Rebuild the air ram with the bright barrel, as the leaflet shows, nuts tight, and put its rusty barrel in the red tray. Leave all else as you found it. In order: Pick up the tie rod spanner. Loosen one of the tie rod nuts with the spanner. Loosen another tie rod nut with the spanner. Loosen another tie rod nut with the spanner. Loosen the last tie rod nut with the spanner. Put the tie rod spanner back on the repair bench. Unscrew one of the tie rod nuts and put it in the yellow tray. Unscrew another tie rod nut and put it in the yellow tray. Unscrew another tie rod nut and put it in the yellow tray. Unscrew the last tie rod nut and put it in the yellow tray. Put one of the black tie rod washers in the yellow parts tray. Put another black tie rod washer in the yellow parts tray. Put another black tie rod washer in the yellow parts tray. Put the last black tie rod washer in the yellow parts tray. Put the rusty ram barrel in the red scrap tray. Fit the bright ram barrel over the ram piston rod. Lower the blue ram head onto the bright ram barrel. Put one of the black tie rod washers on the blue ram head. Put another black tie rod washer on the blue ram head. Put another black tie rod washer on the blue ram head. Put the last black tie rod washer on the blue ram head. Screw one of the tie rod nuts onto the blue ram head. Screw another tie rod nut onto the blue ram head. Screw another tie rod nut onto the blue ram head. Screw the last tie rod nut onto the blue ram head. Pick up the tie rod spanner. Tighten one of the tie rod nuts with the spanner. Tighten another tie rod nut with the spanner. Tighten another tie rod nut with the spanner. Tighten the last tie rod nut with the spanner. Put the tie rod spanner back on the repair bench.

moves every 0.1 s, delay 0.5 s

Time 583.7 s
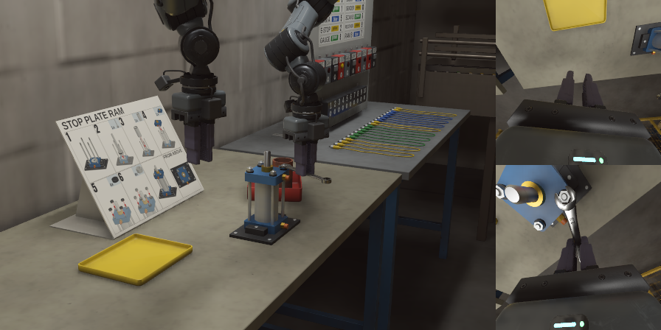C515 R534601605501600501584499554013e540509675 L480579547500600500570500571021e475467486

hold
R497499499500503501500
R499499501500498501500
R503499502500493501500
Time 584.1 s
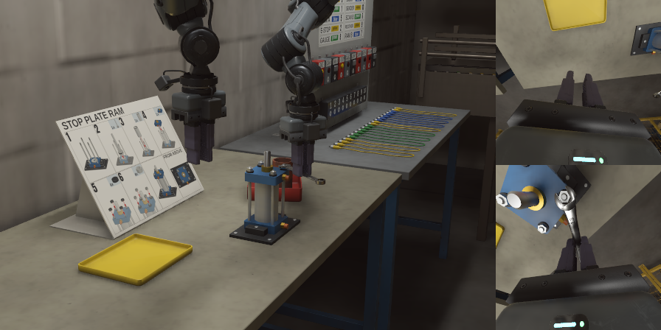C515 R532601604501600500589499545013e540510674 L480579547500600500570500571021e475467486

R507500498500494501500
R511499492
R511495489e492496491
R508491491500498500500e485487490
R501491489500493500500e481484486
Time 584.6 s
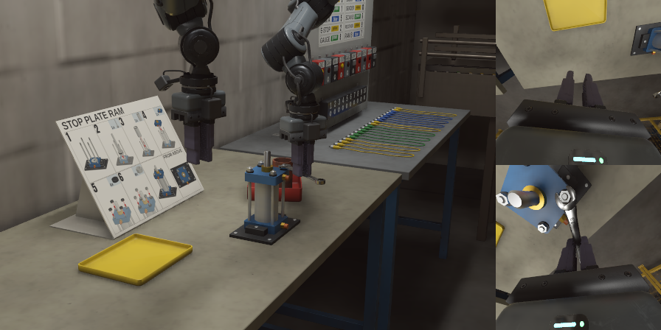C515 R533601604500600500588500547013e540509674 L479578547500600500570500571021e475467486

R498495484500489499500e481485480
R495499481500486499500e485490477
R494501482500485500500e490495479
R496506489500490500500
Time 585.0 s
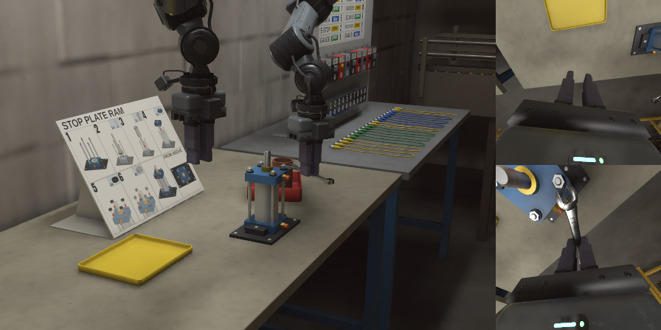C515 R537599601499600500586501551013e539509672 L479578547500600500570500571021e475467486

R497510496500496500500
R498508499
hold
hold
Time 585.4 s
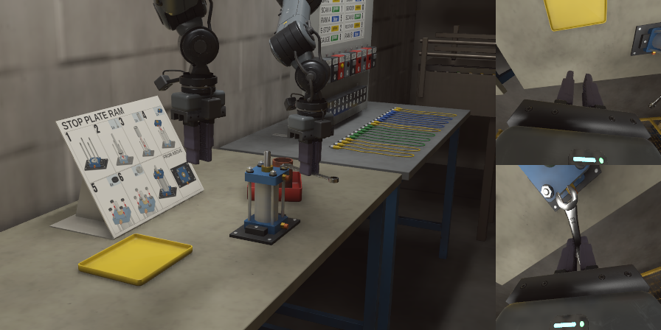C515 R535598594500600500576500565013e531503664 L479578547500600500570500571021e475467486

R500499500500499500500
hold
hold
R499500501
